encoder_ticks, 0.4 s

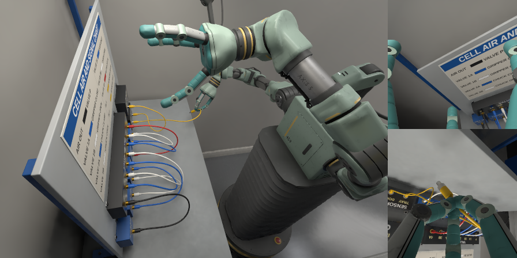R joints -12 70 28 125 108 -86 -49, 426 -402 997, 58 32 -75, -25 94 22, 0, tips 0 -1 146, 6 6 149, -5 6 149. L joints 139 11 -95 66 -138 81 -51, 655 40 1535, 98 0 -17, 0 -100 0, 142, tips 0 82 147, 71 -41 147, -71 -41 147. Torso joints 360. Base. Camera 675 392 1732, -20 -64 -74, -97 21 8
1914,2840,2370,3474,3281,1074,1494,0,0,-1,146,6,6,149,-5,6,149,3629,2169,962,2804,473,2973,1466,142,0,82,147,71,-41,147,-71,-41,147,360,0,0,2048

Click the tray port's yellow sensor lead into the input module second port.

2004,2859,2315,3490,3177,1105,1356,66,0,34,115,-38,-22,95,39,-22,94,3629,2169,962,2804,473,2973,1466,142,0,82,147,71,-41,147,-71,-41,147,360,0,0,2048
